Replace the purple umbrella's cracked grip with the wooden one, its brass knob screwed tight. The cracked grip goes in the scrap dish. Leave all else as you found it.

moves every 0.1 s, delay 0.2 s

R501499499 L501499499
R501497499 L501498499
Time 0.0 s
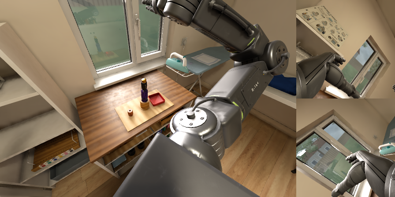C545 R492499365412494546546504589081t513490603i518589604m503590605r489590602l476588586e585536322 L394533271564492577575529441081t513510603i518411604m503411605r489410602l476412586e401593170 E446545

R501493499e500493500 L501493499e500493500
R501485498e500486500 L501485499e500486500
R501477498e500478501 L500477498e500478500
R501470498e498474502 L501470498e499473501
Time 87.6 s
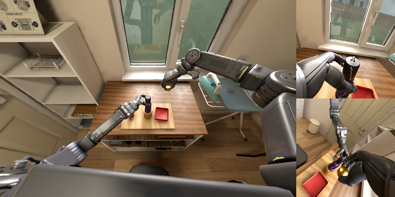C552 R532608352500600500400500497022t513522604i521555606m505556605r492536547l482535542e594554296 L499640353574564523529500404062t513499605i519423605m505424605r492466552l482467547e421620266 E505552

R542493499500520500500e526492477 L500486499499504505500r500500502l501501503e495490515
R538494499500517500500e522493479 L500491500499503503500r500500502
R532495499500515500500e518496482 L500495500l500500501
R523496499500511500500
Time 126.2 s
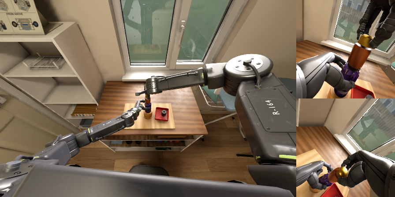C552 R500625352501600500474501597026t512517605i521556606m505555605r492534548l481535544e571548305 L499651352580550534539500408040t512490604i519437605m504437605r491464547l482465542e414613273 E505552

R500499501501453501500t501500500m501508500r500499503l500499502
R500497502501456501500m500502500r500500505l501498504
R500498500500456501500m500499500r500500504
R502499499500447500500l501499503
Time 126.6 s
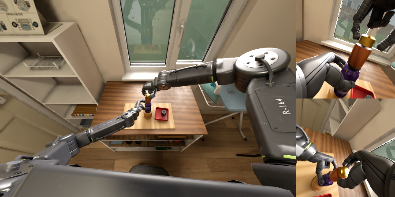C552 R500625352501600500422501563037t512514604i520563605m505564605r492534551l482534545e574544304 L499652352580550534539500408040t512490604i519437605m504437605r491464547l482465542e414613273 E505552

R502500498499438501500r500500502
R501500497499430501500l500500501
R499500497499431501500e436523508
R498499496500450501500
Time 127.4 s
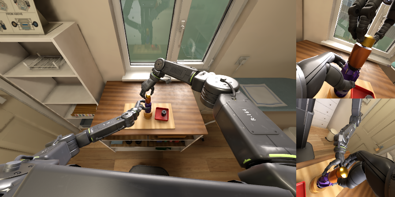C552 R500625352500600500413500450035t513515604i520564605m505563605r492534556l482533550e560566306 L499651352580550534539500408040t513490604i519437605m505437605r491464547l482465542e415613273 E505552

hold
R500500499t500504501i500495500m500496501
R500500498501501499500
R500500498501502499500t500504500i500495500m500495500
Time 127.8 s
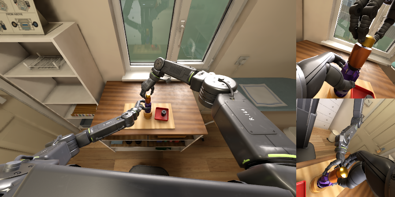C552 R500625352500600500414500448035t513515604i520564605m505563605r492534556l482533550e558566306 L499651352580550534539500408040t512490604i519437605m505437605r491464547l482465542e414613273 E505552

R501500498501503500500i500495500m500494500
R501500499500504500500t500500499i500495500m500494500
R500500498500505500500i500495500m500495500
R500499498500509500500t500504499i500499499m500499499
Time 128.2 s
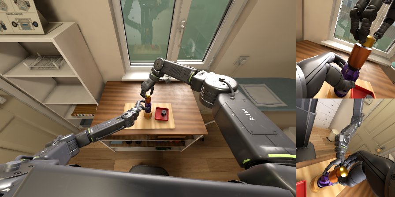C552 R500625352501600501413501450026t513519605i520558605m505557605r492534556l482533550e559566306 L499651352580550534539500408040t512490604i519437605m505437605r491464547l482465542e414613273 E505552

R501499498500515500500t501512498i499498499m500498498r500500498l500500499
R502499499500532500500t502517497i499496499m500496498l501500498
R501499499501549500500i499494498m500493497r500500497e545485493
R501499499501561501500t502514497i499492498m500492497l501500498
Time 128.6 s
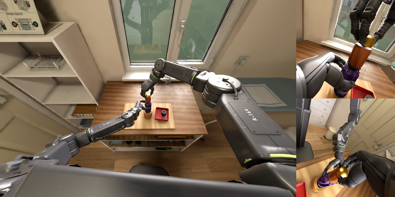C552 R500625352501600500409501458024t512519604i520556605m505556605r492534555l482533549e563566306 L499651352580550534539500408040t512490604i519437605m505437605r491464547l482465542e414613273 E505552

R500499498501565501500r500500498l500500498e528452497
R500499498501558502500r500500498l500500498e504439500
R500499498501549502500t502515496r500500498l500500498e485436502 Li499516496m500515495
R500499497500542502500e483456501 L500500499500500500500
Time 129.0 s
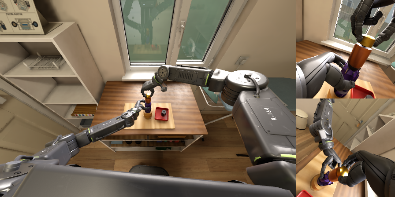C552 R500625353503600501402503519022t512520604i520555605m505555605r492533552l483533547e575558304 L499651352580550534539500408040t512489604i519436606m505436605r491464547l482465542e414613273 E505552

R500500497499541502500r500500498l500501498e493489501
R500500498500550501500
R501499500501561501500
R501499501502569501500t504514496r500501499l500501499
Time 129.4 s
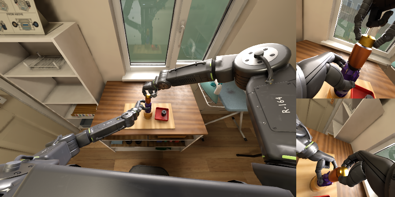C552 R501625352502600500425502566022t512521604i520555605m505556605r492533550l482533545e572541304 L499652352580550534539500408040t512490604i520437605m505437605r491464547l482465542e415613273 E505552

R500499501503567501500
R499499500502547501500e475512505
R500499499501525500500
Rr500501499l500501499
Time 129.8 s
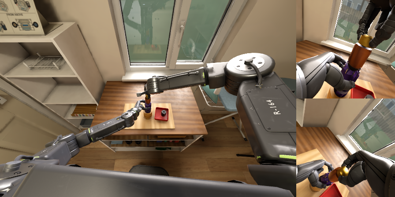C552 R500625352500600500487500599022t512521604i520555605m505556605r492534548l482534543e568549306 L499652353580550534539500408040t512490604i520437605m505437605r491464547l482465542e414613273 E505552

hold
hold
Rt503514497
R500499498500495500500t501507499i499497499m500496499
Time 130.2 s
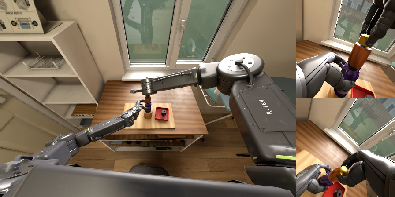C552 R501624352500600500508499600022t513521604i520555605m505556605r492535548l482535543e565549307 L499651352580550534539500408040t513490604i520437605m505437605r491464547l482465542e414613273 E505552

R500499498500486500500t500499500i500501500m500501500
R500499499500466500500e521494496
R501499499500449500500t500499500i500501500m500502500
R502500499500441500500t500498500i500502500m500502500
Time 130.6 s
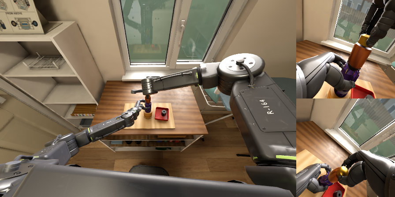C552 R500624352500600500503500600024t513520604i520556605m505556605r492535547l482535542e566549306 L499651352580550534539500408040t513490604i520437605m505437605r491464547l482465542e414613273 E505552

R502500497499441500500t499497500i500504500m500503500e515484495
R502499498500445500500t500496500i500506500m500505500r500498502l500499503
R500497501500451501500t500498500m500505500r500499505e506500498
R500497502501456501500m500502500l501498505
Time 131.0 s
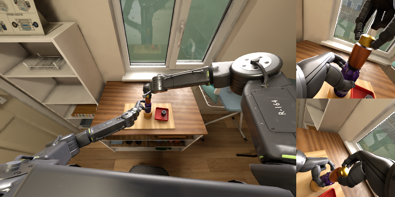C552 R500626352502600499445501584029t513517604i520558605m505559605r492535547l482535542e573546305 L499652352580550534539500408040t513490604i520437605m505437605r491464547l482465542e414613273 E505552

R500498501500458501500r500500503l500499502
R501499499500451500500r500500502l500500501
R502500498499440501500l500500501
R501500498499432501500r500500502e460541506
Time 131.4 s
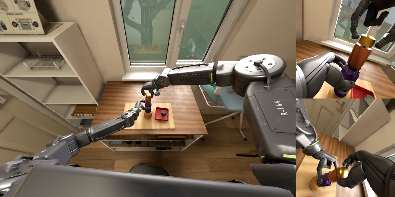C552 R500625353502600500410502544035t513515604i520563605m505563605r492534552l482533547e576550304 L499652352580550534539500408040t513490604i520437605m505437605r491464547l482465542e415613273 E505552

R500500497499429502500r500500502l500499503
R499499497500446502500l500500501
R498498497500468501500l500500501
Rl500500501
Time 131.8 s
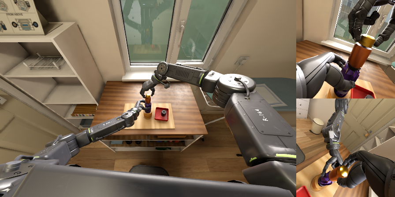C552 R501626353502600500403502474035t513515604i520563605m505563605r492534554l482533548e567565305 L499652352580550534539500408040t513490604i520437605m505437605r491464547l482465542e414613273 E505552

hold
R502499498
hold
hold
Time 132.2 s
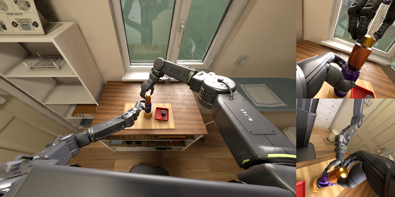C552 R500625352500600500414500448035t513515604i520563605m505563605r492534555l482533550e558566306 L499652352580550534539500408040t513490604i520437605m505437605r491464547l482465542e415613273 E505552

hold
R501499499500501501500t500504500i500495500m500495500
Rt500505500
R501499498500502501500i500495500m500495500
R501499498500503500500t500501500i500494500m500495500
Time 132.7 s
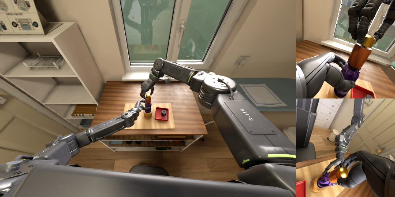C552 R500625352501600500414501448034t513516604i520562605m505562605r492534555l482533550e558566306 L499652352580550534539500408040t513490604i520437605m505437605r491464547l482465542e414613273 E505552

R501499498500504500500t500499500i500495500m500495500
R501499498500505500500m500494500
R501499498500508500500t501506499i499498499m500498499
R501499499500515500500t501514498i499497499m500497498r499500498l501500498
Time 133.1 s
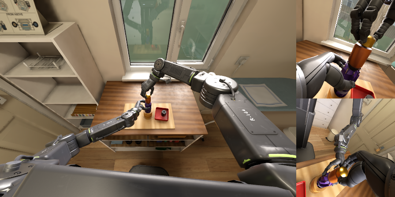C552 R500625352500600500413500451026t512518604i521556606m505556606r492534555l482533550e560566306 L499652352580550534539500408040t513490604i520437605m505437605r491464547l482465542e414613273 E505552

R502500499501532500500t502516497i499496499m500497498e534494496
R501499499501550500500t502511498r500500497e547483493
R502499499501563500500t503511498i499493498m500494498l501500498
R500499498500566501500t503513497i499491498m499493498r500500498e527450497 Lt502468492
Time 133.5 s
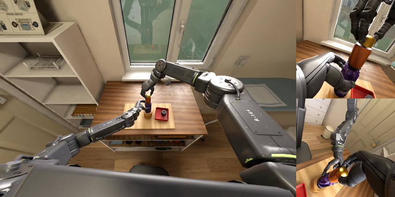C552 R500625352501600500404501473023t512521604i520556606m506556605r491534553l482533548e570564305 L499652352580550534539500408040t513490604i520437605m505437605r491464547l482465542e415613273 E505552

R500499497500558502500t503514496i498491497m499492497r500500498l500500498
R500499497500548503500r500500498l500500498
R501499496500540502500t503515496m500494498r500500498e482454501
R501499496499539501500i499492498m500495498r500500498l500501498e490484501
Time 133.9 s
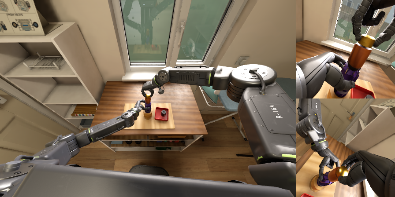C552 R500626353502600500407502537022t512520604i520555605m505554605r492534551l483533546e576553304 L499652352580550534539500408040t512490604i520437605m505437605r491464547l482465542e414613273 E505552

R500499497499548500500e501514501
R500499500500559501500
R501499502502568501500m500494498r500501499l500501499e484525506
R501498501502567501500
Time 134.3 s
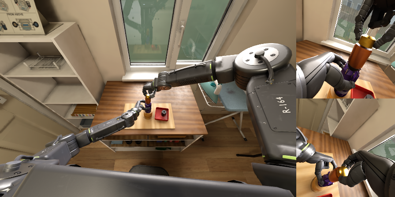C552 R501625352501600499434502575021t511521604i520556605m505554605r492533549l482534544e573542305 L499652352580550534539500408040t512490604i520437605m505437605r491464547l482465542e415613273 E505552

R500498500502549500500
R499498498501527499500
Rt504514497r499501499
hold
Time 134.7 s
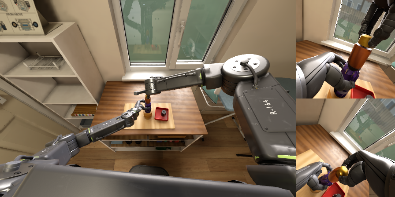C552 R501625352499600500500500600021t511521604i520556605m505554605r492534548l482535543e567549306 L499652353580550534539500408040t512490604i520437605m505437605r491464547l482465542e414613273 E505552

Rt504510498i499493498m500496499
Rr500501499
R500499499500497500500t502505499i499496499m500498499r500501500e500498500
R500499499500492500500t499500500i499500500m500500499r500499500e504495499
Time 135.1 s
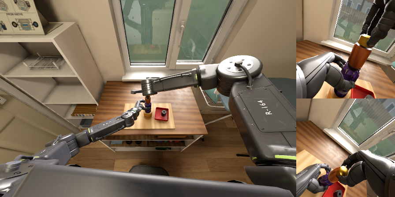C552 R501625352500600501508499600022t511521604i520556605m505554605r491535547l482535543e565550307 L499652352580550534539500408040t512490604i520437605m505437605r491464547l482465542e414613273 E505552

R501499499500477500500t500499500i500501500m500501500r500499500
R501499499499457500500t500499500i500502500m500502500
R502499499499444500500t500499500i500502500m500502500e528488493
R502500498500441500500t500498500i500503500m500503500
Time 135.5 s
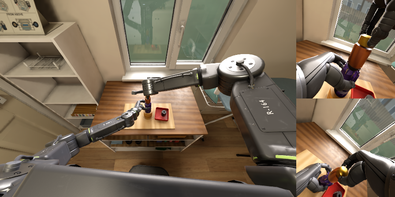C552 R500625352500600501499499600025t511519605i520557606m505555605r491535547l482535543e566549306 L499652352580550534539500408040t512490604i520437605m505437605r491464547l482465542e415613273 E505552

R502499498500444501500t500495500i500506500m500506500r500500501l500500501
R501499499500450501500t501497500r500499505l500498504
R500497501501455501500t501499500i500503500r500499504
R500497501501459502500m501501500l500499502
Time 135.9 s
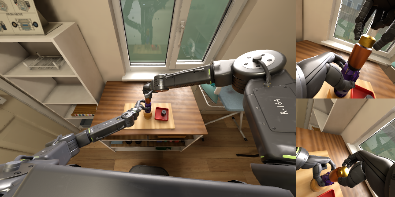C552 R500626352501600499433502574033t512515605i520562606m505561605r491535548l482535544e573543304 L499652352580550534539500408040t512490604i520437605m505437605r491464547l482465542e414613273 E505552

R501499500501457501500r500501503l501500501
R502500499500448500500r500501503l501500501
R502500498500438500500r500500504
R500499497500430501500r500500502l500500501e453537508
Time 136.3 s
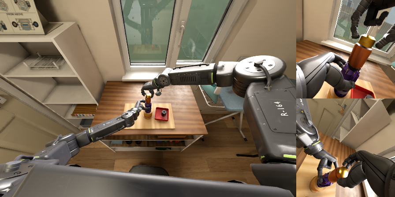C552 R500625353501600500408501540035t512515605i520563606m505563605r492534552l482533547e577551304 L499652352580550534539500408040t512490604i520437605m505437605r491464547l482465542e415613273 E505552

R499499497499433502500l500500501
R498499497500452502500l500500501
R499499497l500500501
Rl500500501
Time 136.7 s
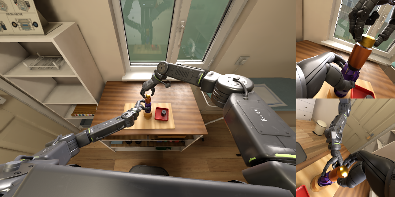C552 R501625352500600500405500468035t512515605i520563606m506563605r492534555l482533548e566565305 L499652352580550534539500408040t512490604i520437605m505437605r491464547l482465542e414613273 E505552

hold
hold
R501499499500500499500t500501500i500499500m500499500
Rt500505500i500494500m500495500
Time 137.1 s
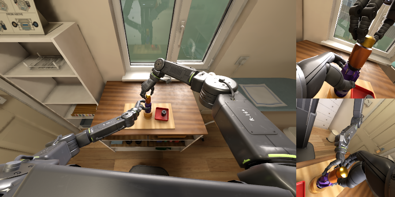C552 R500625352499600500414499449035t512515605i520563606m506563605r492534555l482533549e559566306 L499652352580550534539500408040t513490604i520437605m505437605r491464547l482465542e414613273 E505552

R501499498500501499500
Rt500505500i500494500m500495500
R501500498500503499500t500499500i500494500m500495500
R501500498500504499500t500499500i500494500m500495500
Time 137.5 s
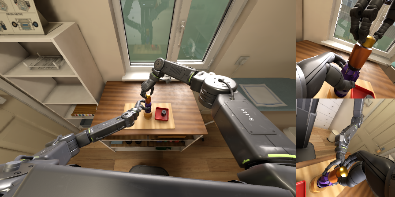C552 R500625352500600500414500449028t512518605i520559606m506559605r492534555l482533549e559566306 L499652352580550534539500408040t513490604i520437605m505437605r491464547l482465542e414613273 E505552

R501499498500505500500t500503499i500498499m500499499
R501499498500508500500t501512498i499497499m500499499r500500499
R501499499500514500500t502518496i499495498m499497498r500500497l501500498
R501500499501532500500t503517496i499493498m499494498e534492496
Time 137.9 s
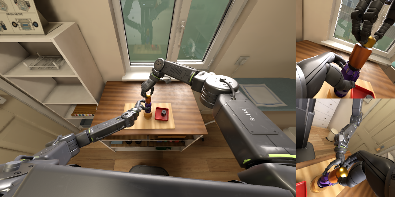C552 R501625352501600500412501453025t512518605i520555606m506556605r492534555l482533549e561566306 L499652352580550534539500408040t513490604i520437605m505437605r491464547l482465542e414613273 E505552

R501499499501550500500i499491497m499492497
R501499498501563500500r500500498l501500498
R500499498501566501500m500493498r500500498e527451496 Le501499501
R500499498501559502500r500500498l500500498
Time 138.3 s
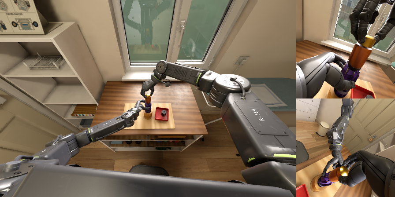C552 R501625352502600500402502481022t512521604i521556605m505556605r492534553l482533548e569563305 L499651352580550534539500408040t513490604i520437605m505437605r491464547l482465542e414613273 E505552

R500499498501549502500
R501499497500541502500m500494498r500500498l500500498e480453501
R500500496500540501500e490485501
R500500497500549501500e502513501
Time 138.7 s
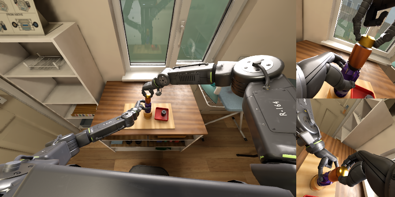C552 R500626353502600500413502548022t512521604i521555605m505555605r492534550l482533545e574546304 L499652353580550534539500408040t512490604i520437605m505437605r491464547l482465542e414613273 E505552

R501499499501560501500t503516496r500501498l500501499
R501499501502569501500e487533506
R500498501502567501500
R500499500502548500500
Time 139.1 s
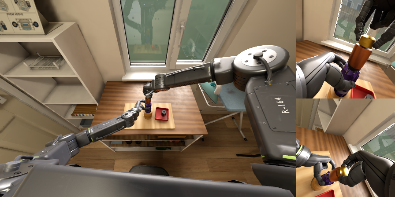C552 R501625352502600499449502586022t511521604i521555605m505556605r492534549l482533544e572544305 L499652352580550534539500408040t512490604i520437605m505437605r491464547l482465542e414613273 E505552

hold
R501499498
hold
hold
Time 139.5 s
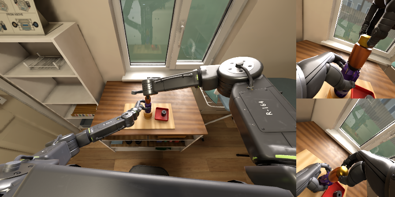C552 R501626352501600500506500600022t511521604i521555605m505555605r492535548l482534543e566551306 L499652352580550534539500408040t512490605i520437605m505437605r491464547l482465542e415613273 E505552

R501499499500499500500t504515496r500501499l500501500
R500499499500495500500t502507499i499496499m500497499r500501500
R500499499500486500500t499500500i500501500m500501500r500499500l500499500
R501499499499467500500t500499500r500499500l500499500
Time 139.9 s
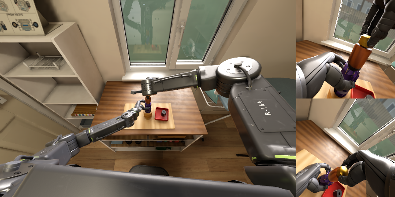C552 R501626352501600500508500600022t512521604i521555605m505555605r492535547l482534543e565551307 L499652352580550534539500408040t512490605i520437605m505437605r491464547l482465542e414613273 E505552

R501499499499449500500t499499500i500501500m500502500e527492494
R502499499499441500500t500498500i500502500m500502500
R502500498499441501500t500497500i500503500m500504500
R501499499500445501500t500496500i500506500m500506500r500500503l501500503
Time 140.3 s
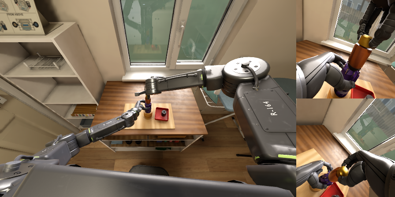C552 R501626352502600499478501597026t512519605i521557605m505557605r492534547l482534543e571550306 L499652352580550534539500408040t512490605i520437605m505437605r491464547l482465542e415613273 E505552

R500498500500450502500t501497500i499504500m500504500
R500497501501454502500t501499500r500499505l500499505
R500498500500455501500
R501499500500447501500r500500504l500500503
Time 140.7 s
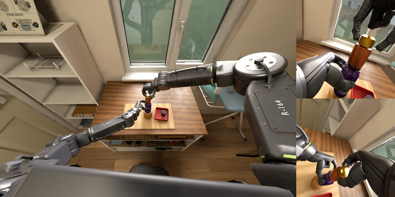C552 R501626352502600499423502563035t512515605i521562605m505563605r492534550l482533545e575547304 L499652352580550534539500408040t512490605i520437605m505437605r491464547l482465542e414613273 E505552

R501500498499437501500
R500500498499430501500r500500502
R499499497499431502500l500500501
R499499497500450502500
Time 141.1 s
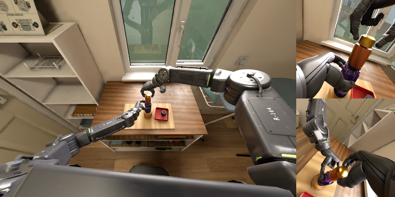C552 R501626353503600500400503500035t513515605i520563605m505563605r492534555l482533549e571565304 L499652352580550534539500408040t512490605i520437605m505437605r491464547l482465542e414613273 E505552

R499499496500473501500
R501499497 Lt503467491i498515497m501514496
hold
hold
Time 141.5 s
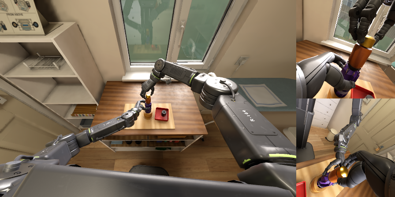C552 R501626352500600500413500450035t513515605i520563605m505563605r492534555l482533550e560568306 L499652352580550534539500408040t513490605i520437605m505437605r491464547l482465542e415613273 E505552

hold
Rt500505500i500495500m500495500
hold
R501499498501501500500t500505500i500495500m500495500
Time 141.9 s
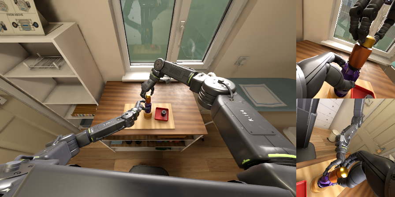C552 R501626352501600500414500448035t513515605i520563605m505563605r492534555l482533550e558568306 L499652352580550534539500408040t513489604i520436606m506437605r491464547l482465542e414613273 E505552

R501499498501503501500t500502500i500495500m500495500
R500499498500504501500t500499500i500495500m500495500e504497500
R500499498500506500500t500501500i500499500m500499500
R501499499500509500500t501508498i500498499m500498499
